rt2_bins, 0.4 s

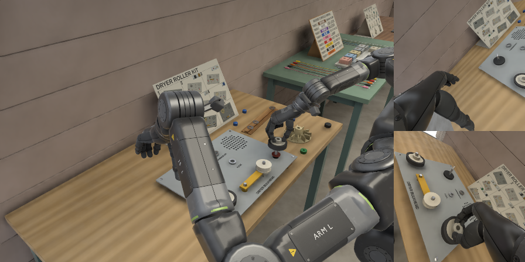R 405 -177 112, 1 -1 -100, 83 56 0, 19, tips 15 30 124, 23 64 125, 6 65 125, -10 43 56, -22 42 51. L 438 379 305, 0 0 -100, -97 25 0, 96, tips 15 12 123, 21 -106 124, 4 -106 125, -13 -107 122, -28 -104 102. Base. Camera -23 797 774, 56 -65 -52, -76 -65 -1

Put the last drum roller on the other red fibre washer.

0 128 128 125 128 128 128 243 128 128 128 128 128 128 128 128 128 128 128 128 128 128 128 128 128 128 128 128 128 0 128 128 128 128 128 128 128 128 128 128 128 128 128 128 128 128 128 128
